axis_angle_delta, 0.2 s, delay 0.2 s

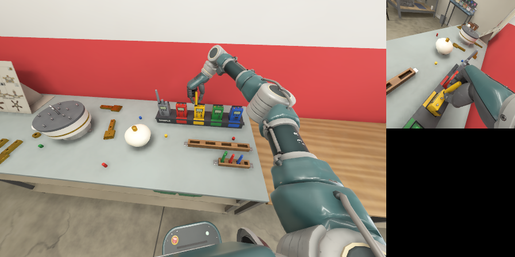R 656 -113 955, -16 0 -99, 2 100 0, 5, tips 15 31 124, 16 58 126, 6 44 74, -10 40 66, -21 39 59. Base. Head -9 50. Camera 131 -15 1377, 63 -10 -77, -16 -99 0

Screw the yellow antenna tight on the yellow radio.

position: 0.0 -0.1 -0.2; rotation: -0.01 0.00 -1.00 25.4; gripper: 0.0; thumb: 0.2 1.9 -0.6; index: 0.3 -1.6 -0.7; middle: 0.0 0.0 -0.3; ring: 0.0 0.0 -0.3; little: 0.1 0.0 -0.3
base: 0.0 0.0 0.0
